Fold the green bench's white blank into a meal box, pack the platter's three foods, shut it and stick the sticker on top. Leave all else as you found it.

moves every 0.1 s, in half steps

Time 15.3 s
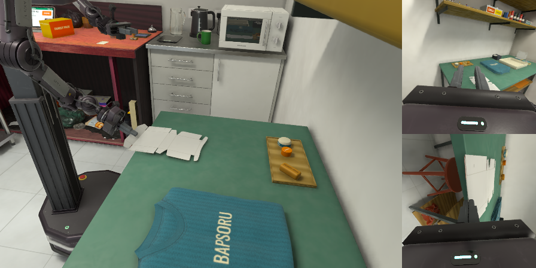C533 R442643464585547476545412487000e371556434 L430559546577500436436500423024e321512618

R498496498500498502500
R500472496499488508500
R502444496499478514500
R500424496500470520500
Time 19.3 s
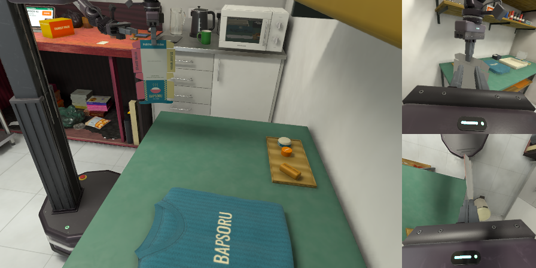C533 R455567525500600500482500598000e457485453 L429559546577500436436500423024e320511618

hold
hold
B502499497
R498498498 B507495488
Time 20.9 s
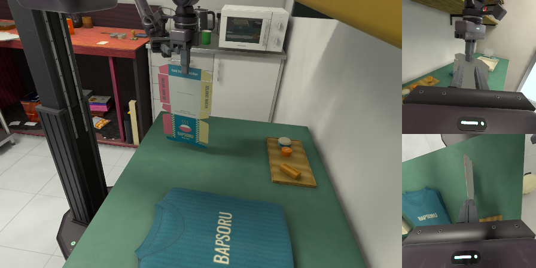C533 R492567439500600500533500595000e458485373 L481559470536500407407500464024e424511585

B520484465
B513490477
B505496490
hold
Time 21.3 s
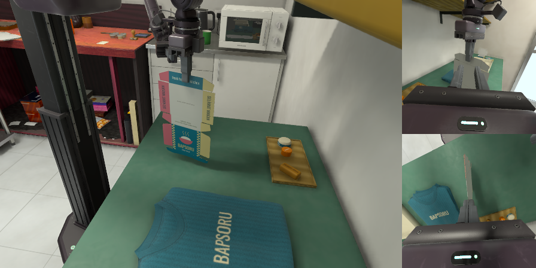C533 R494567421500600500542500591000e454485362 L485559453526500404404500474024e437510575

hold
hold
hold
hold
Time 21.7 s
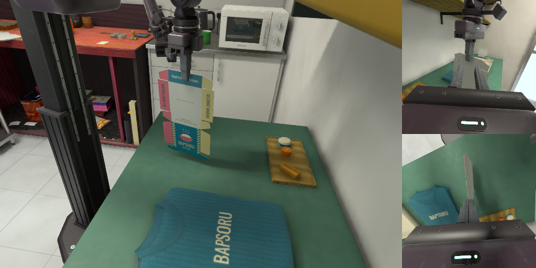C533 R493567423500600500541500591000e454485362 L485559455527499404404500473024e436511575

hold
hold
hold
hold
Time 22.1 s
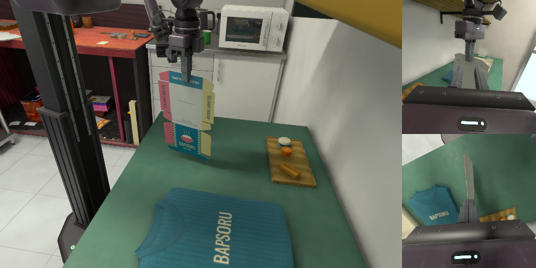C533 R494567422500600500542500591000e454485362 L485559454527500404404500473024e437511575

R497496499500512500500e501488502
R498496497500528500500e502474503
R498496497500550500500e503460505
R496498497500566500500e503448510
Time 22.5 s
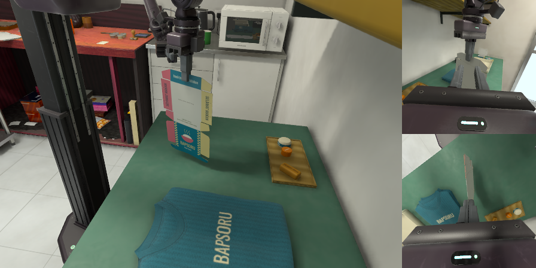C533 R494567422500600500560500580000e455480363 L485559454527500404404500473024e437511575

R497498499502574499500e503442514
R497498499502572499500e501450513 L497500495
R497498499500556500500e501472511 L501508465502500499500
R496498497500536500500 L508516436503500498500
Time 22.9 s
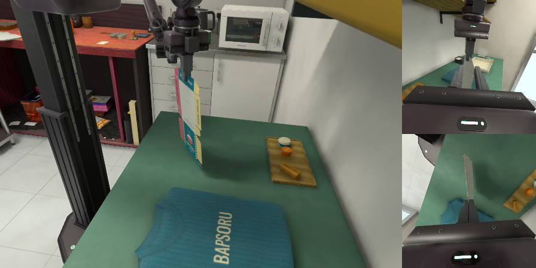C533 R494567422500600500591500541000e455470365 L485560451527500404404500473024e437514574

R498500497500518500500 L511510434
R498500497 L510504444503500501492
L508500457
L506498469500500500476
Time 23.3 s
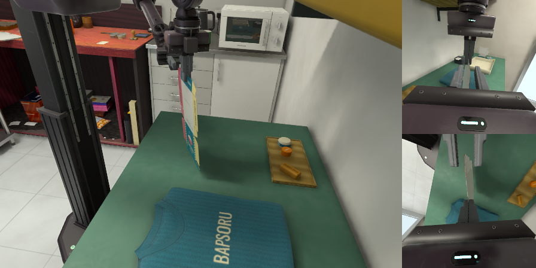C533 R494567421500600500594500533000e455470365 L488562438527501404404501473024e437526567

L500498484
hold
hold
R496498497500498500500 L496500497
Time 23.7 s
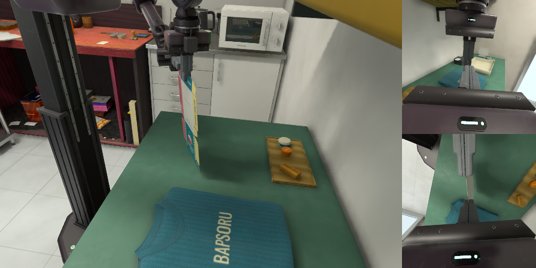C533 R494567422500600500594500534000e455470365 L489561436527501404404500473000e438528565

R496498497500484500500 L490500494
R497498499500466500500 L483500491
R496498500500440500500 L472498483
R496498500500418500500 L465498474501500502500
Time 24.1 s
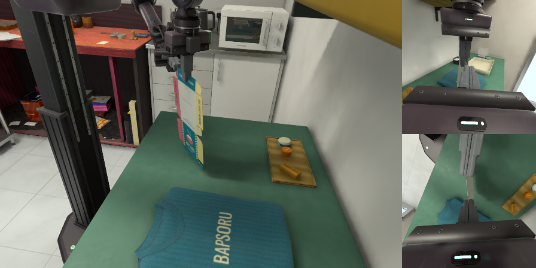C533 R494567421500600500582500557000e455469366 L486562434527501404404500473000e436529565

R496498500500408500500e500472512 L467498466
R496500500500406500500 L471500461
R496498500500406500500 L480500456
R497498499500406500500 L488500454
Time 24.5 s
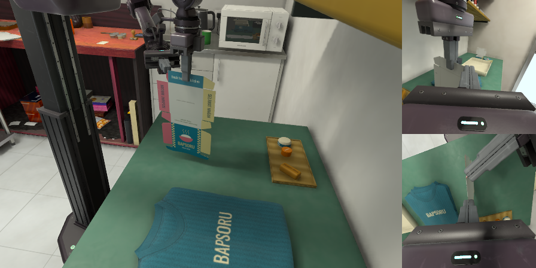C533 R494567422500600500525500597000e455463368 L480561426527501404404499473000e433535560

R496500500500408500500e500470516 L496500452500500500500
R495500498499412498500 L501500453
R495498498500430500500 L505500465500500500500
R497498499500454500500 L506500478
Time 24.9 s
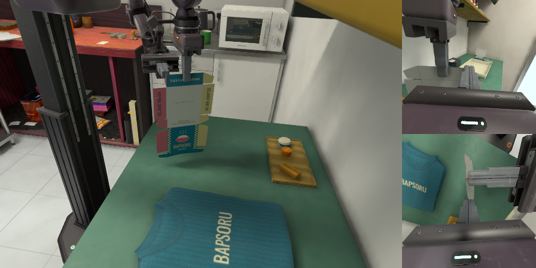C533 R494567421500600500463500593000e455458371 L480561417527500404404499473000e433541552

R497498499500478500500 L503500489
R497498499500494500500
hold
hold
hold
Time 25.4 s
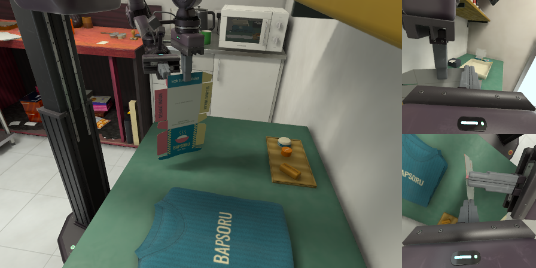C533 R494567422500600500454500589000e455457372 L481562416527500404404499473000e434542551

hold
R495500496 L495502498
hold
hold
hold
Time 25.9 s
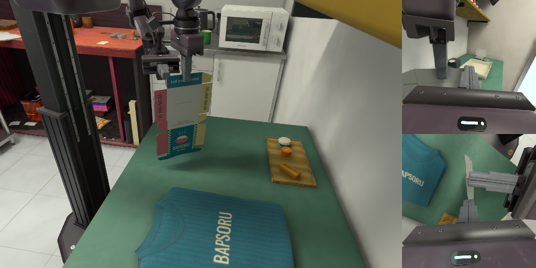C533 R494567421500600500454500589000e455457371 L480562416527500404404499473000e434542551

L497500499500500500516
hold
hold
hold
hold
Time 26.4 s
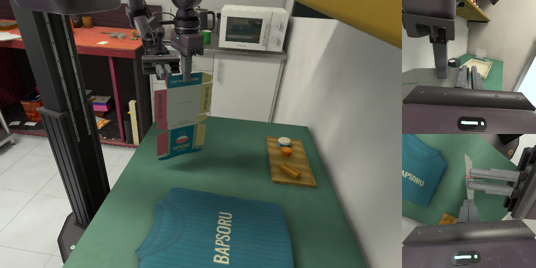C533 R494567421500600500454500589000e454457371 L480562416527500404404499473015e434543551

R496498500
L497498502
R497498499500514500500 L492498514
R497498499500530500500 L485498531
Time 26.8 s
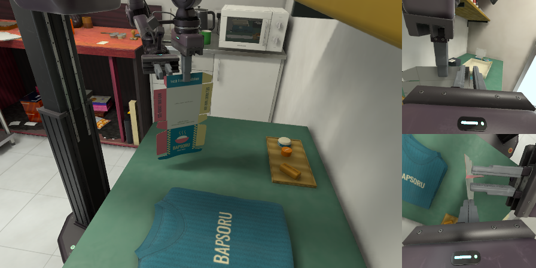C533 R494567421500600500458500591000e455457371 L480562417527500404404499473016e433541552

R496500500500526500500 L483498544
L482500554500500500508
R497498499499488498500 L485500568
R497498499499468498500 L493500582
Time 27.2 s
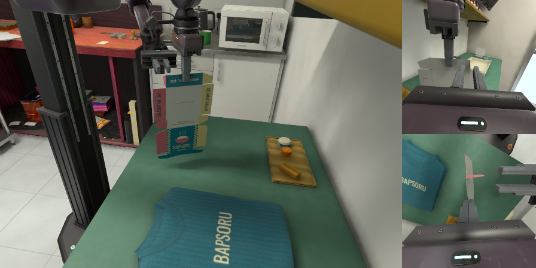C533 R493567421500600500465500594000e455458371 L477562429527501404404499473018e432532562

R497498499500440500500 L507498578497500499500
R497498499500416500500e497474520 L526498566
R499498498500404500500 L542502550499500498500
R499500498500400500500 L550502536499500498500
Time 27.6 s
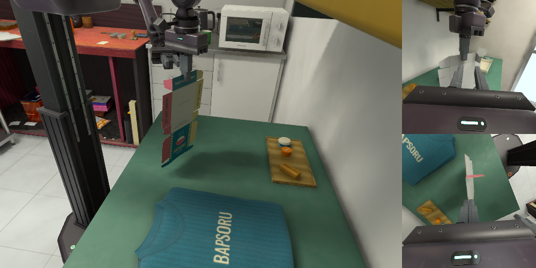C533 R493567421500600500419500559000e454453374 L482562444526500404404499474024e436521571

R497500499500400500500 L537500521
R496498497500402500500
R495498498500420500500e498476524
R495498498500446500500
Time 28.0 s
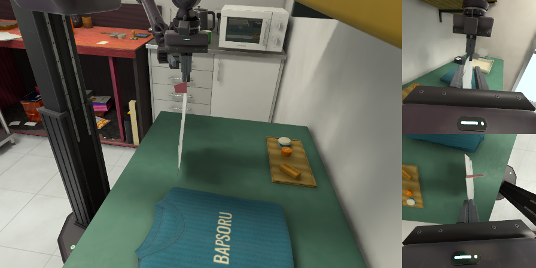C533 R493567421500600500401500488000e453448379 L487562447526499404404499474024e437519571

R496498500500472500500 L499498489
L504498475
L509498463
R498500497500500500500 L510500456500500500492
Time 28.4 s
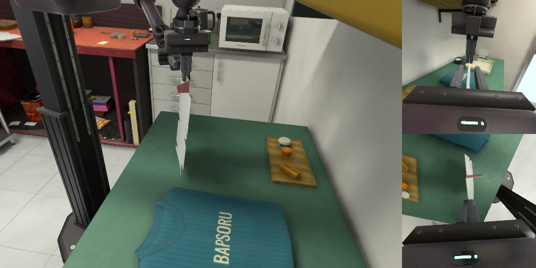C533 R493567421500600500402500480000e453447380 L489562441527499404404499474024e438524569

L509500458
L505498465500500500476
L500498479
L499498494
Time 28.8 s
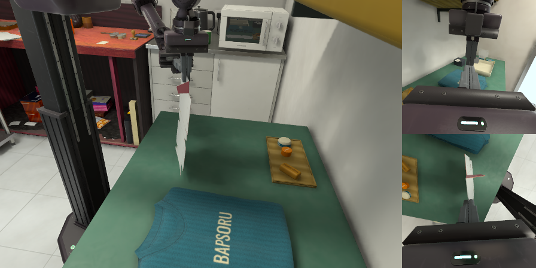C533 R493567421500600499402500480000e453447380 L491562435527499404404499473000e438530564

R497498502
hold
R497498502502512499500 L503500498
R496498500502530499500 L511500499
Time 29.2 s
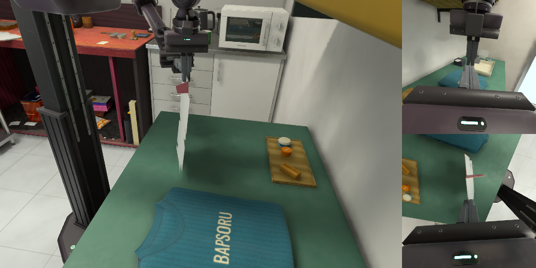C533 R494567421500600499401500484000e453447380 L491562435527498404404499473000e439530564

R497498502503554501500 L521500497
R497498502503578501500 L534500495
R497498504502590499500 L538498490503500501500
R497498504502594499500 L538498481
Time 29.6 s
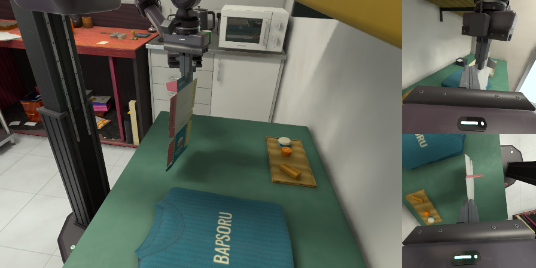C533 R494567421500600500411501545000e454451375 L499562434526500404404499474000e442532562

R497498502502594499500e504524482 L532500475
R497498502500594500500 L526500469
R497496502501594502500 L521498463
R497498502502592499500 L517498461503500501500
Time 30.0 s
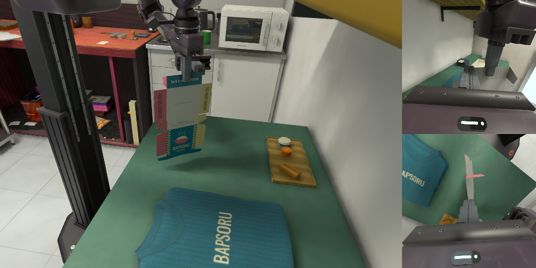C533 R493567421500600499462501592000e455457371 L505562427526500404404499474000e446538556

R498498501502574499500 L509500467
R496498500502552499500 L502500476
R496498500500528500500 L499500487
hold
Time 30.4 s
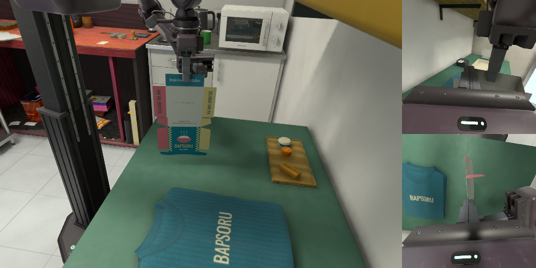C533 R494567421500600500494500600000e455461369 L506562423526501403403499474000e448541552

hold
hold
L499500498500500500516
R497498499
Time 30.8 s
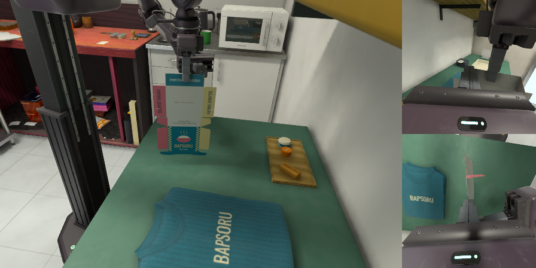C533 R494567421500600500494500600000e455461369 L506562423526500403403499474000e448541552

hold
L497498499
hold
R497498499502486499500 L493498513
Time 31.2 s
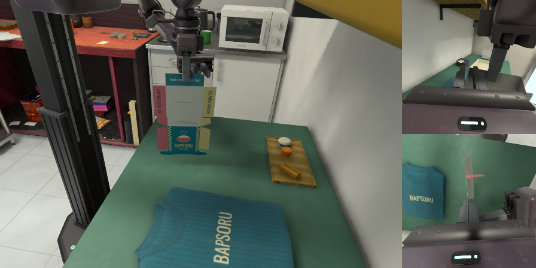C533 R494567421500600500493500600000e455461369 L506562423526501403403499474016e448541552

R497498499502470499500e499490507 L489498529
R497498499500474500500 L485498543
L483498551500500500508
R496500500500510500500 L481502552501500497500
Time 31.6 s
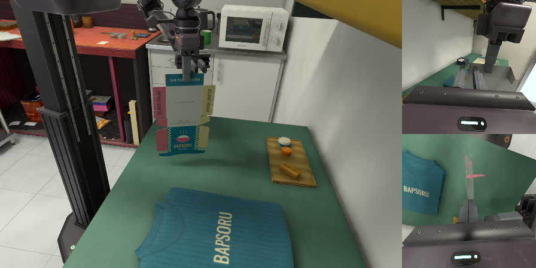C533 R494567421500600500479500598000e455459370 L504562434526501403403499474016e445535559

R496500497500526500500 L481508547
R498498497500546500500 L480518541500500496500
R498498497500566500500 L478530538502500495500
R496500497500576500500 L475542533
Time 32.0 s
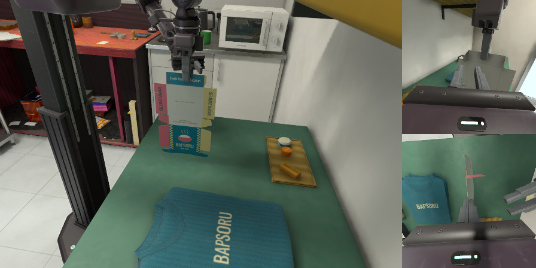C533 R494567421500600500519500598000e455462368 L500568443526501403403502474024e442528565

R495500498500580500500e502516495 L473552526501500497500
R497498499499580498500 L472562523500500496500
R497498499499578498500 L470570519503500496500
R497498499500578500500 L468576513503500496500
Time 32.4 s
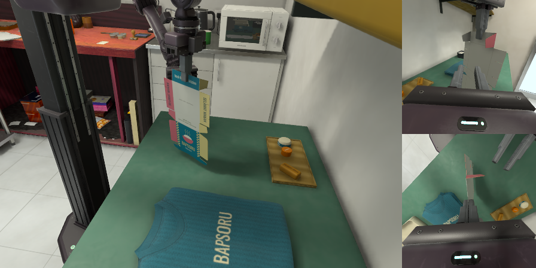C533 R493567421500600500566500575000e455466366 L494580448526501403404504474024e439530565

R497500499500578500500 L470582508
R497500499500562500500 L471584505501500497500
R496498497500542500500 L471580502
R497498499500522500500 L483554491
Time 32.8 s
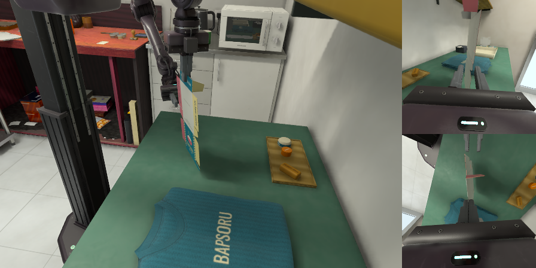C533 R494567421500600500594500535000e455471365 L488600449526501404404506474024e438537558

R496498500500508500500 L498520476502500499500
L505502465
L509498458502500499492
L509498458
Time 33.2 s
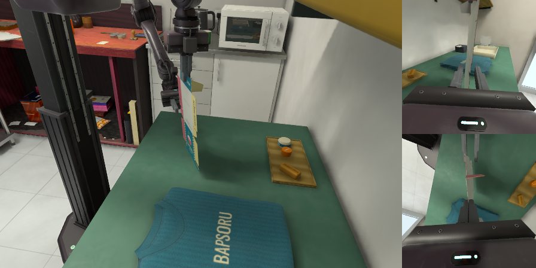C533 R493567421500600500594500533000e455471365 L490601442526501404404507474024e439541553

L507500464500500500476
R497500499 L503500477
hold
hold
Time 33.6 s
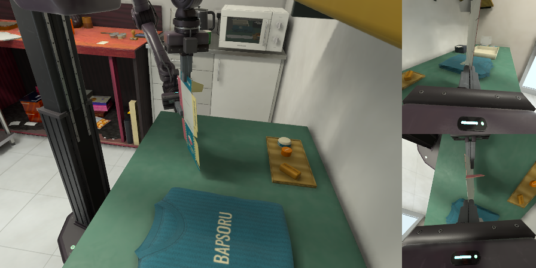C533 R494567421500600500594500533000e455471365 L491601437526501404404507474000e440543550

hold
R497498499502488499500 L490498499
R496498497502470499500 L482498496503500501500
R496498497500446500500e501482506 L471498489504500503500
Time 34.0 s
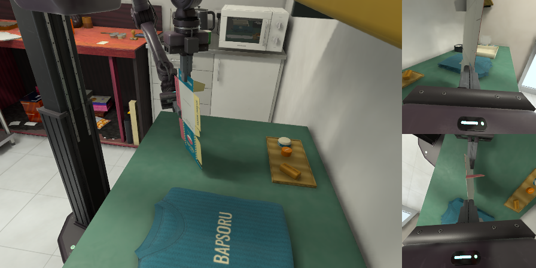C533 R494567421500600500590500543000e455470364 L489601437526502404404507474000e439543551

R497498499500422500500 L461498480503500505500
R497498502500410500500 L459498472503498505500
R496500500500406500500 L463500466503498505500
R496498500500406500500e500470516 L470498459503500505500
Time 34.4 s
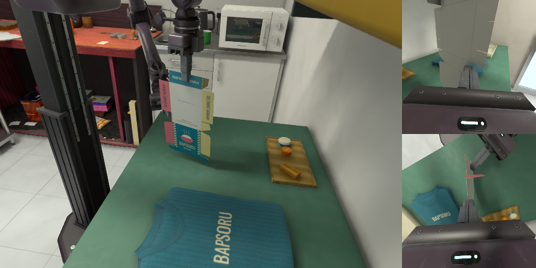C533 R494567421500600500538500593000e455465367 L480601430527506404404503473000e435544549

R496498497500408500500 L477498455501500506500
R496498497500408500500 L486498455498500505500
R497500499500410500500 L492500454498500505500
R497500499500426500500 L499500462498500505500
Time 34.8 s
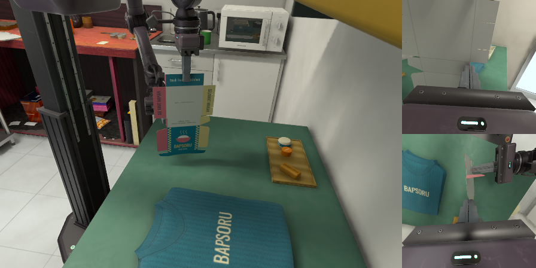C533 R494567421500600500478500598000e455459370 L478601422527506404404499473000e434548544

R497498499500450500500 L500498472
R496498500502474499500 L499498487
hold
hold
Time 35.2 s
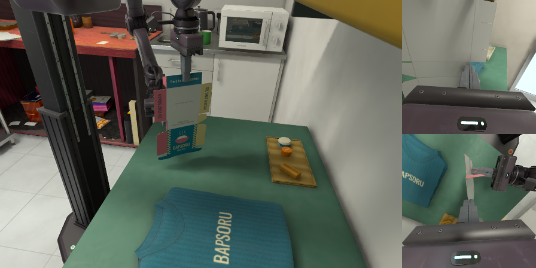C533 R493567421500600500455500589000e454458371 L479601418526506404404498473000e434549541

hold
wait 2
R500500500
hold
hold
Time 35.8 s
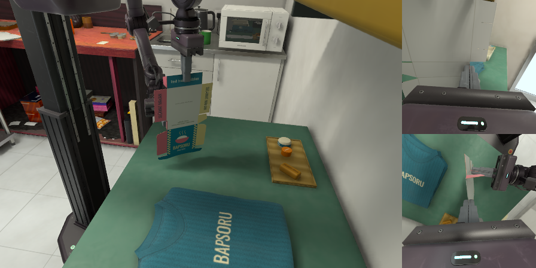C533 R494567421500600500455500589000e455458371 L479601418527507404404498473000e434549541

hold
L497498499500500500516
hold
hold
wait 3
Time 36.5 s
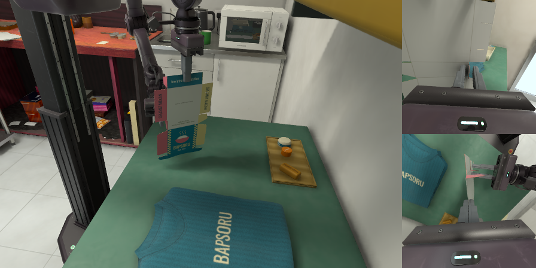C533 R494567421500600500455500589000e455458371 L479601418527507404404498473016e434549541

R497498499500506500500 L497498506
R497498499500522500500 L492498523
R497500499500528500500 L487498542501500497500
R496498500500518500500 L484498553
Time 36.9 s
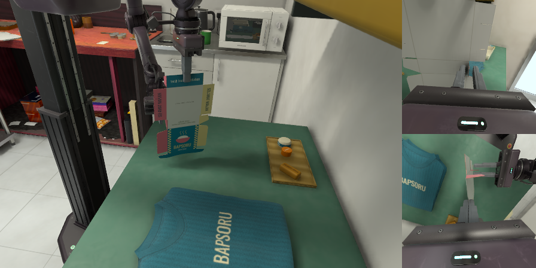C533 R494567421500600500467500594000e455459370 L477601423527507404404498473016e433547545

R496498500500500500500 L485496559498500501508
R497498499500482500500 L487494571495500503500
R497498499499464498500e501484513 L496496575492500502500
R497498499499442498500 L514500566492500502500
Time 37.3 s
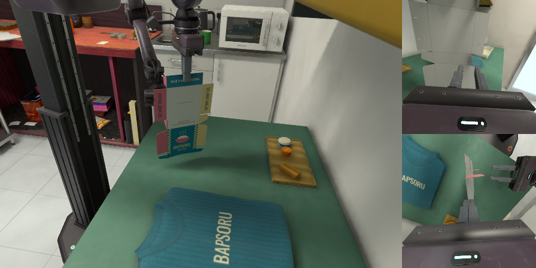C533 R494567421500600500456500590000e455458371 L475600438526504404404496474024e432540554

R497500499500428500500 L532504549492500502500
R499500498500422500500 L543506531492500502500
R498498497500420500500 L542506518494500501500
R496498497500420500500 L522504506
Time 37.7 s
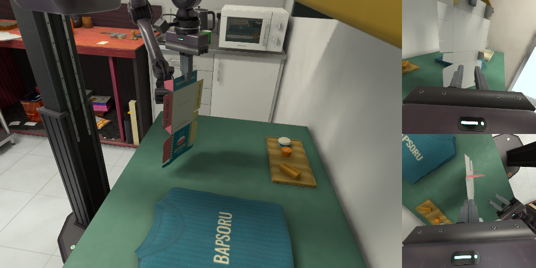C533 R494567421500600500414500551000e454453374 L484602446526499403404493474024e435539555

R496498500500420500500e498476524 L504500500
R496498500500422500500
R496498500500430500500
R497498499500446500500
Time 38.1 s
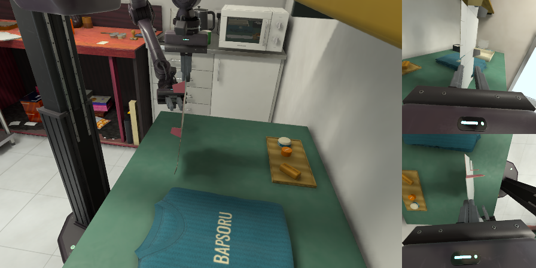C533 R494567421500600500400500496000e453448379 L485602446526499403404493474024e436540555

R498500497500466500500 L499500494
R496500497 L503500480
L506498469
R497498499500500500500 L507498459
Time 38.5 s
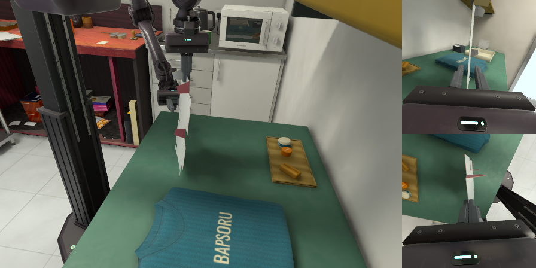C533 R494567421500600500402500480000e453447380 L486602443526499404404493474024e436542553

L508498457500500500492
L507498459
L506498469502500499476
L501500486
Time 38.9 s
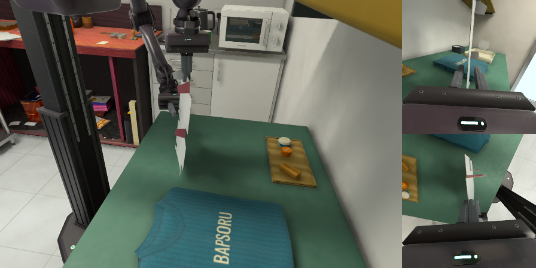C533 R494567421500600500402500480000e453447380 L488602434526499404404493474016e438545548

L498498497500500500500
hold
R497498499502506499500 L500498500
R496498497502520499500 L507498501
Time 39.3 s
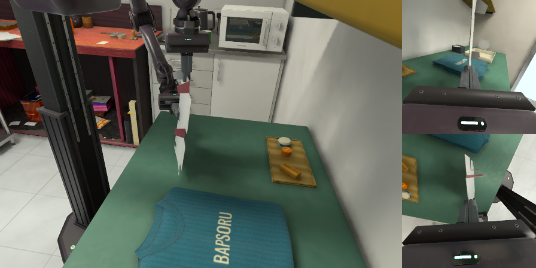C533 R494567421500600500402500481000e453447380 L488602434526499404404493474000e438545548

R497498499502542499500 L515498503503500501500
R497500499502568499500 L528500505504500500500
R496500500503586501500 L538500502506500499500
R498498501503592501500e505526481 L540498494506500499500
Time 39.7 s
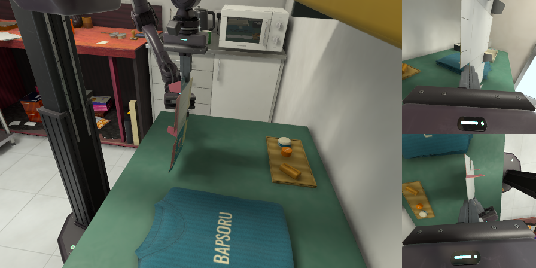C533 R493567421500600500404500529000e454451376 L495602435526503404404494474000e441545548

R498498501500594500500 L536498487506500499500
R497498499500594500500 L532498480505500497500
R497500499502594499500 L528498473504500495500
R497500499502594499500 L524498468504500495500
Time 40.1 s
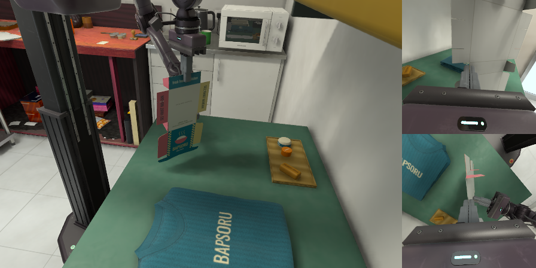C533 R494567421500600500447500585000e455457371 L503602431527506404404497473000e446547545

R497498499502584499500 L516498468503500494500
R497498499502562499500e501514493 L509498475
R497500499500538500500 L503498485501502497500
R498498501499518498500
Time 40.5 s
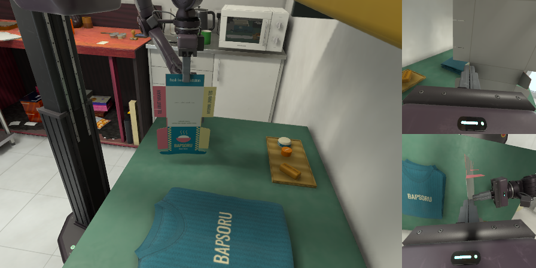C533 R494567421499600500493499600000e455460369 L506602425526507404404500474000e448549541

hold
hold
hold
R496500497500492500500 L496498505517500502500
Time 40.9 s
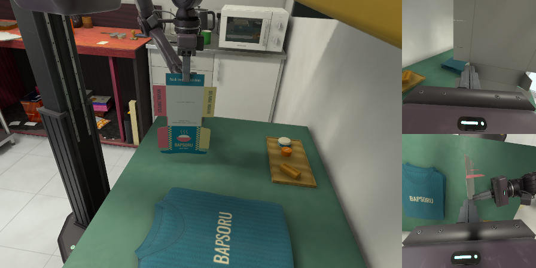C533 R494567421500600500495500600000e455461369 L506602425526507404403500474000e448549541

R496500497500486500500 L494496510535500505500
R497498499501488497500 L495494512550500507500
L495494507557500507500e535474529
R497500499500500500500 L495494507558502506500
